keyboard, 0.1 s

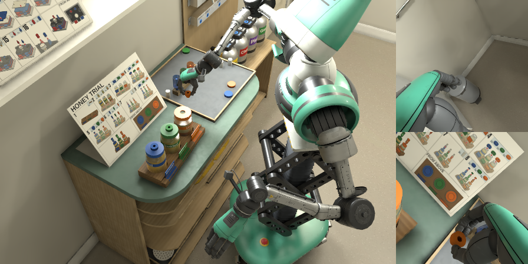R -51 1161 1280, -1 100 0, -96 -1 29, 21, tips 16 28 124, 23 65 125, 6 64 125, -9 41 57, -21 41 52. L 72 1113 550, 1 100 -1, 79 0 61, 96, tips 15 12 123, 21 -106 124, 4 -106 125, -12 -107 122, -28 -104 102. Base. Camera 2083, 0 74 67, 100 1 0

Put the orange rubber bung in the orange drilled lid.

R> a3 r16 s16 q3 x15
